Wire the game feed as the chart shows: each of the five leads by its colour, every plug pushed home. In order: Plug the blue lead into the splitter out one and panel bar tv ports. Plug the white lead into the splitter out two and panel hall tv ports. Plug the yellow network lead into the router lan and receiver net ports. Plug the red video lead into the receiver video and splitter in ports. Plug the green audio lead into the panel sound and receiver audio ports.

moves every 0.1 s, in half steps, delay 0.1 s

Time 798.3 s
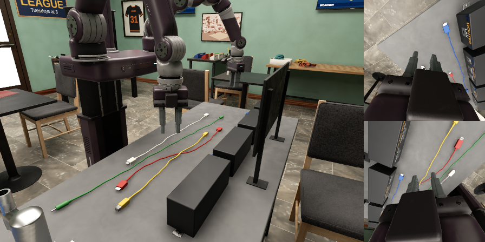C522 R493574397499600499401499489034e467453415 L575576553499600500536500407033e533462545

R541532534502538499500 L530528484499464498500
R541532534502538499500 L530528482499464498500
R541530534499536498500 L530526482499464498500
R539530535499536498500 L530526482499464498500
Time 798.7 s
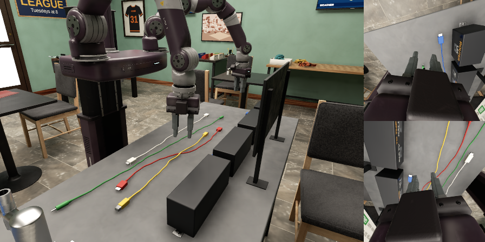C522 R502581404499600500402499518034e475459418 L582582550499600499560500420033e538470543

R539532535499536498500 L530528482501466497500
R541534534501534497500 L530528482501468497500
R540532532501530497500 L530528484499470498500
R537530531499524498500 L529526485500476500500
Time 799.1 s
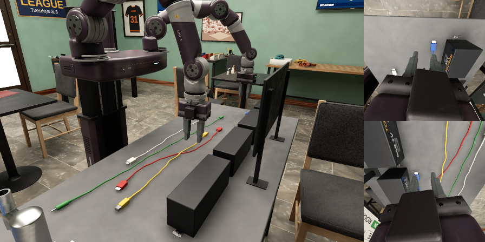C522 R511588411499600500409499542034e482467423 L589589546500600500578500438033e542478540

R531524527499518498500 L522520485500482500500
R520516520501512497500 L515512490499488498500
R511510511501508497500 L509506495
R504504505 L500502496499498498500
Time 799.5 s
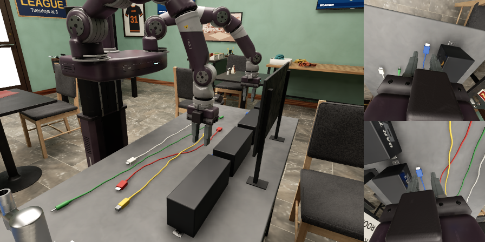C522 R518593417500600500415500553034e486473427 L594593544499600500585501448033e545486538

hold
L497498499
R497498499
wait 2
R497496497 L496496500
R495496498 L496494500
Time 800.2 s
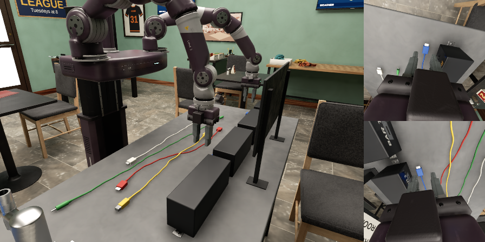C522 R518594417500600500416500554034e487474427 L594594543500600500586500448033e545487538

hold
hold
R500500500500500500497 L497498499
R503506501 L497506497
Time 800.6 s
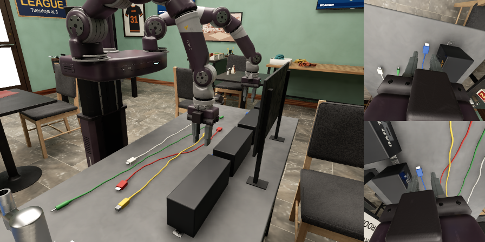C522 R518593417500600500416500554034e487474427 L594593543500600500586500448033e545486538

R503514503500498500500 L495516493
R507528506500496500500 L495530487500498500500
R514540510500494500500 L496542482
R516544509500494500500 L496544482502498499500
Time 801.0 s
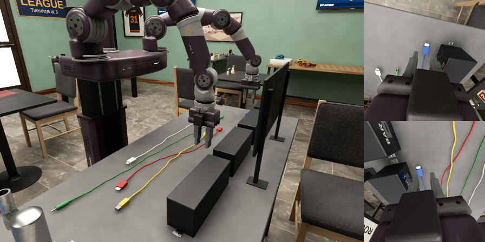C522 R519597417500600500415500553031e488477428 L594597542500600500586500449033e545490538

R515542507 L494542485
R512534504499496498500 L496534491499498498500
R511526500 L496526495
R507520497 L497520497
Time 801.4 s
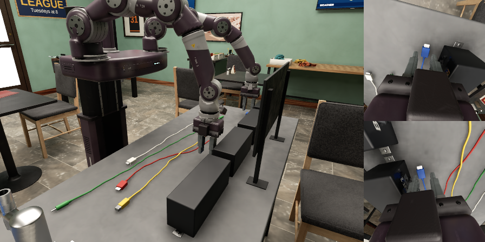C522 R523606419499600500413500550031e491487429 L594607539500600500587500450033e546498536

R503518497 L497516497
R499514498 L497512499
R497510499 L497510499
R497508499 L497508499
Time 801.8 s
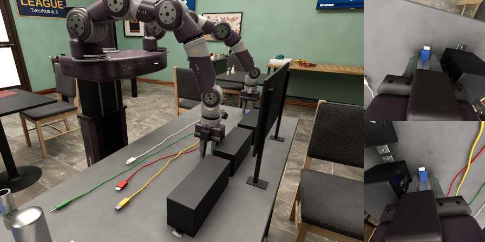C522 R525610419500600500413500549031e492491428 L593611539500600500587500450033e546502536

R497508499 L498506501
R497506499 L498504501
R497506499 L498506501
L498508501
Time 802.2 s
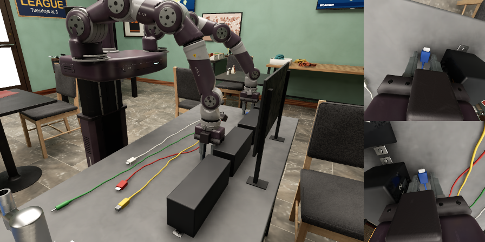C522 R524612418500600500413500549031e492493428 L594612539500600500587500450034e546504536

R500504500 L497510499
hold
hold
R498500501 L497502499
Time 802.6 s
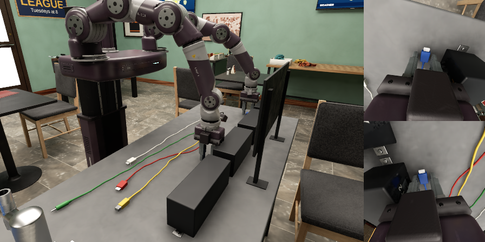C522 R524613418500600500413500549031e492494428 L594612539500600500587500450033e546505535

R498496501 L496496500
hold
hold
R496496500 L496496500
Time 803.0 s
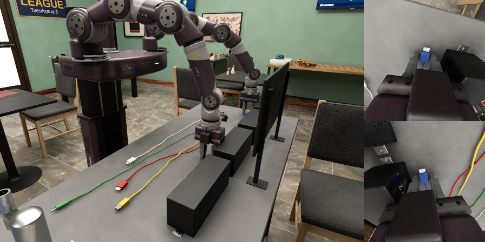C522 R525612419500600500413500549031e492493428 L594612539500600500587500450033e546503535

hold
R497498499500500500469 L498496501500500500466
hold
hold
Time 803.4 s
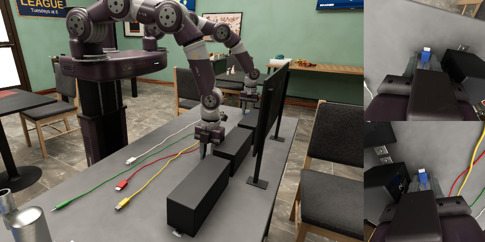C522 R525612419500600499413500549021e492493428 L593612539500600500587500450033e546503536

hold
L497496499
R496490501 L495490498
R493480505 L493478498
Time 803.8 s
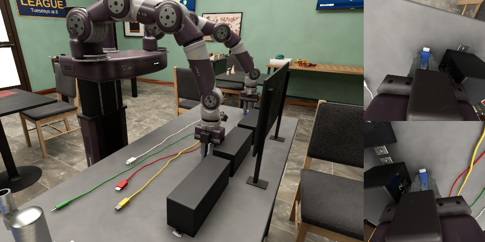C522 R524612419500600499413500549020e492493428 L593612539500600500587500450020e546503536

R489460511 L485460501
R482444515 L478442504
R475424520 L472424504
R468414523503498501500 L465412503501502502500
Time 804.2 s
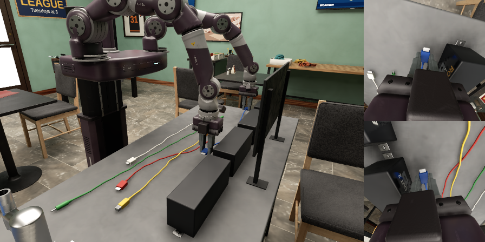C522 R522600422501600499413501549020e490480431 L590600539501600500587499450020e544489536

R467416519503494501500 L459414492501506502500
R466426511501488502500 L452424475501512502500
R468446499501480502500 L444444453501520502500
R470462488501472502500 L439460433501528502500
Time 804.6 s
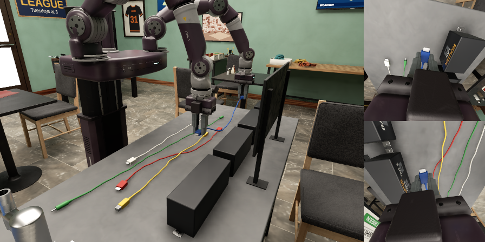C522 R516586425501600500410501543020e485467433 L582586536501600500583499444020e540474535

R471474481501468502500 L435474420501534502500
R473478478500466500500 L432480410499536503500
R472482476500464500500 L431482408499536503500
R470482477500464500500 L429482407498538501500
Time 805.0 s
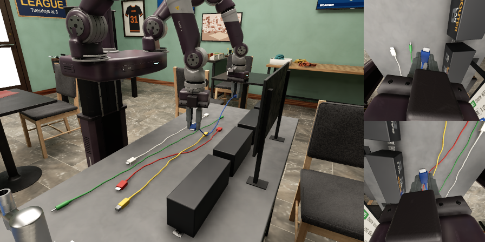C522 R510581421501600500402500521020e481461431 L569581519500600501567500426020e534463524

R470482477500464500500 L430482407498538501500
R473482478498464501500 L430482407499538503500
R473484478499464503500 L431482407499538503500
R474484476501464502500 L431484407498538501500
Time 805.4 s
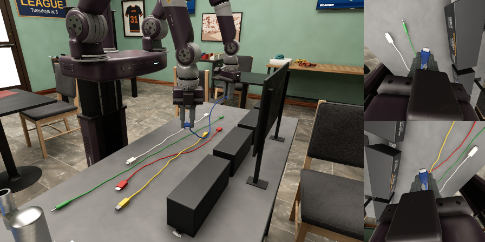C522 R505577416500600500400500493020e476457428 L554577500500600501544500410020e526457511

R474488476500466500500 L435488407498538501500
R478494476500466500500 L439494406499538503500
R484504474500464500500 L442506404499538503500
R491516469500462500500 L448516402498538501500
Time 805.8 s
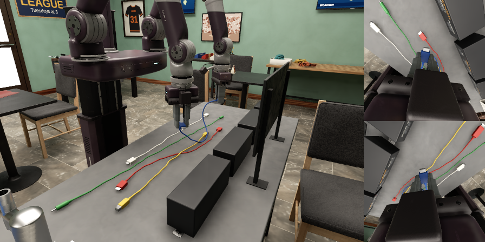C522 R500575411500600500406500467020e473454424 L541575480500600501518501402020e517454498

R494526468500462500500 L456526399498540501500
R497532465498462501500 L459532398498540501500
R499534464497462499500 L461536397498540501500
R502536465499462498500 L462538399498540501500
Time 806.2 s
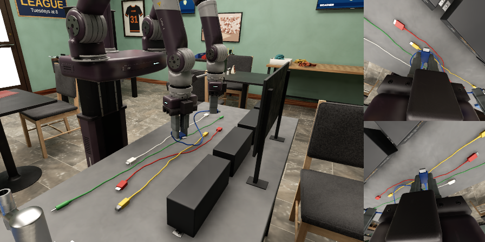C522 R499582403499600500419500442020e474459419 L532581459500600501489501401020e511460484

R503540469500464500500 L469542407498538501500
R508546471498466501500 L480548418498536501500
R515554473497470499500 L494554434498534501500
R521558475499472498500 L504560447497530499500
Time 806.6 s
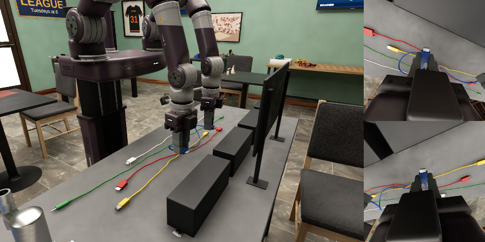C522 R500592396499600500437500422020e476468413 L527591440500600502462501407020e507472472

R521550481499480498500 L510554464496522500500
R517540487499488498500 L511544479497514499500
R511526494497492499500 L508528488497508499500
R506514500 L505516496
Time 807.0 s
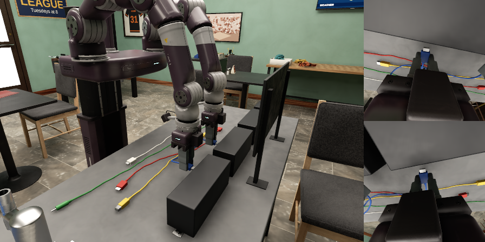C522 R504602392500600501448500415020e479480409 L529602433500600501450501414020e507486467

hold
R501498502 L501500502500500500500
hold
hold
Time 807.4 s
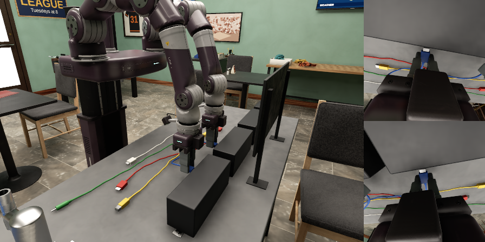C522 R505603392500600500449500414020e480482409 L529603432500600500449500414020e508488466

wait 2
R500498504
L500498504
R500498504
hold
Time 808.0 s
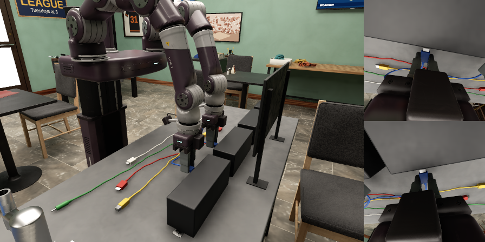C522 R505604392500600500449500414020e480482409 L529603433500600500449500414020e508488466

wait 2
R503498501 L503500501
R506498500 L507500502
R507498497 L509498501
R507498497 L509498501
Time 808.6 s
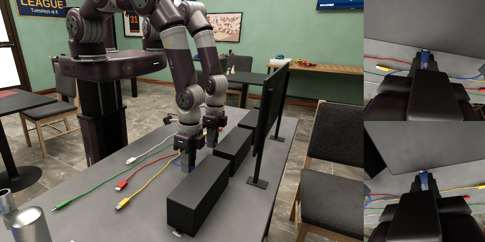C522 R506604392500600500449500414020e480483409 L530604433500600500449500414020e508489466

R507498497 L509500501
R508498499 L509500501
R508498499 L508498499
R507496497 L508498499
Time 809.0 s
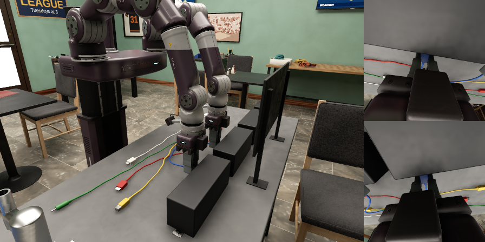C522 R508604391500600500449500414020e481484409 L532604432500600500449500414020e509490467

R509496496 L509498496
R509498496 L509498496
R511498496 L509498496
R511498494 L511498496
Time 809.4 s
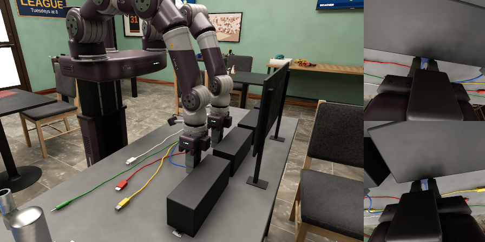C522 R509604390500600500449500414020e481485409 L534604431500600501449500414020e510491467

R514498492 L514498492
R516498492499500498500 L516500492
R520498490 L520500490
R522498490 L522500490
